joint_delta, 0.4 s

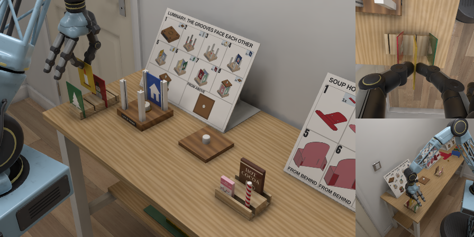R joints 9 32 44 111 -30 48 -116, 604 263 186, 1 0 -100, -98 21 0, 0, tips 0 -13 176, 30 113 166, 0 10 178, -30 114 166. Torso joints 515. Camera -317 -746 875, 68 47 -57, 57 -82 -1

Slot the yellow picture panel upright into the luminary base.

R525453491471571544577500t500502499i500500500m500496498r500500499
